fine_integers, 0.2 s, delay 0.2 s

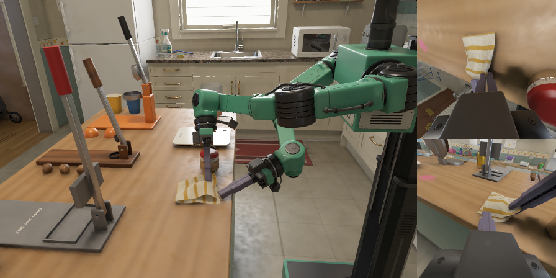R 485 244 14, 85 40 -34, 43 -90 1, 0. L 533 192 34, -7 52 -85, 12 -84 -53, 4. Camera 445 932 485, 10 -91 -41, -99 -10 -2
48512,24370,1432,-23230,-5351,-16410,0,53306,19181,3352,-25791,-1789,509,399

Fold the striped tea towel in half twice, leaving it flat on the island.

48426,24841,1250,-23259,-5417,-16262,0,53378,19114,2652,-25815,-1808,499,13
